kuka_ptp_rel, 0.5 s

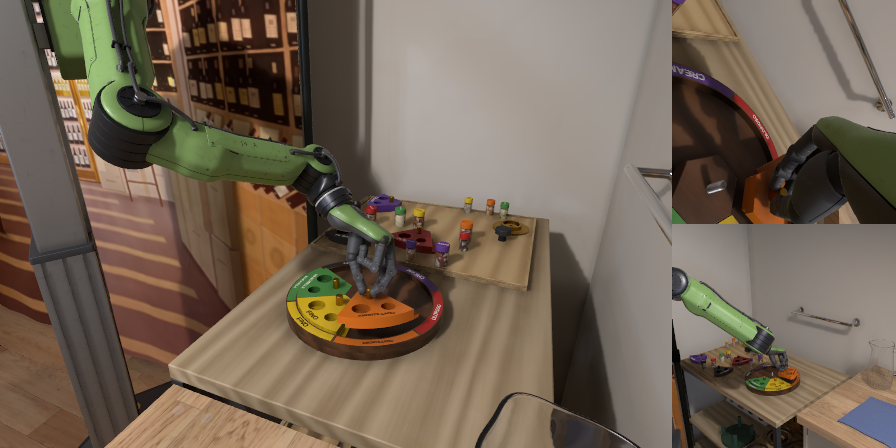R joints -20 52 95 -71 63, 319 -575 78, -26 -33 -91, 65 -76 9, 5, tips 14 36 124, 24 55 125, 6 56 126, -10 43 55. Torso joints 900. Base. Camera -42 -1064 444, 48 79 -38, 85 -53 -2

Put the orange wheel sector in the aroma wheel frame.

PTP_REL {A1 0.73, A2 -1.36, A3 -2.47, A4 2.38, A5 -0.31}
GRIP(0.0)
